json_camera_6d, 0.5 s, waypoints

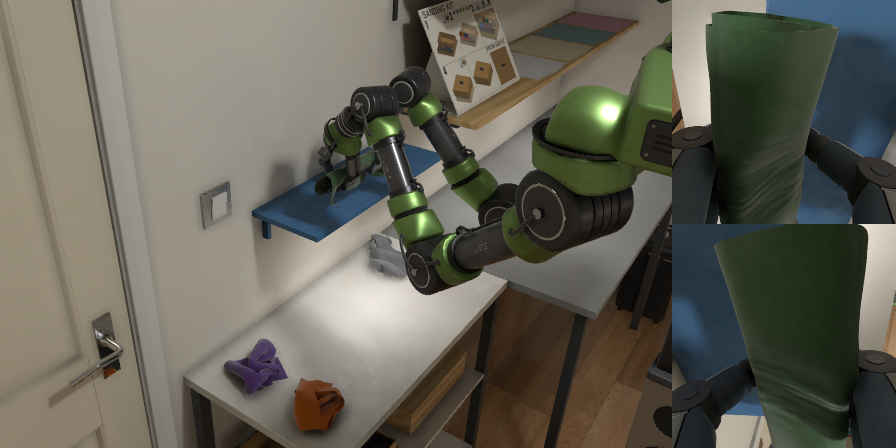R 67 -135 1574, -16 85 50, 79 42 -45, 0, tips 0 -9 143, 12 8 145, -12 9 145. L 7 -95 1504, -6 78 62, -80 -41 44, 0, tips 0 10 144, 12 -8 145, -12 -7 145. Camera 1093, 1 -87 -50
{"right": {"position": [0.067, -0.135, 1.574], "rotation": [0.593, -0.324, 0.737, 0.789, 0.417, -0.451], "gripper": 0.000, "thumb": [0.000, -0.009, 0.143], "index": [0.012, 0.008, 0.145], "middle": [-0.012, 0.009, 0.145]}, "left": {"position": [0.007, -0.095, 1.504], "rotation": [-0.599, 0.465, -0.652, -0.798, -0.412, 0.439], "gripper": 0.000, "thumb": [0.000, 0.010, 0.144], "index": [0.012, -0.008, 0.145], "middle": [-0.012, -0.007, 0.145]}}

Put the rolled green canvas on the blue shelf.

{"right": {"position": [0.009, -0.151, 1.616], "rotation": [0.592, -0.324, 0.738, 0.788, 0.423, -0.447], "gripper": 0.000, "thumb": [0.000, -0.004, 0.141], "index": [0.012, 0.004, 0.144], "middle": [-0.012, 0.006, 0.144]}, "left": {"position": [-0.051, -0.111, 1.546], "rotation": [-0.599, 0.467, -0.650, -0.797, -0.419, 0.435], "gripper": 0.000, "thumb": [0.000, 0.003, 0.141], "index": [0.012, -0.002, 0.143], "middle": [-0.012, -0.004, 0.144]}}
